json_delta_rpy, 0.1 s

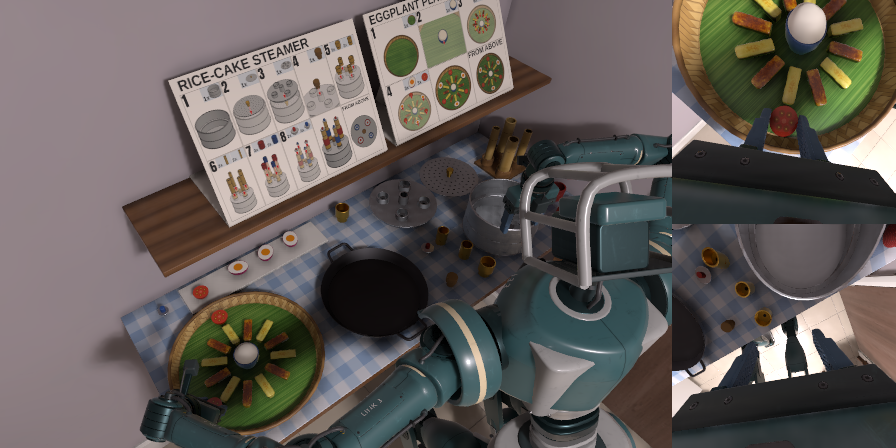R 335 -154 187, 0 0 -100, -4 -100 0, 76. L 218 654 44, 36 -34 -87, -68 -73 0, 36. Base. Camera -276 567 1090, 63 -24 -74, -36 -93 0

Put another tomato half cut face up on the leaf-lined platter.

{"left": {"position": {"x": -0.1, "y": -0.9, "z": -5.0}, "grip": 0.31}}
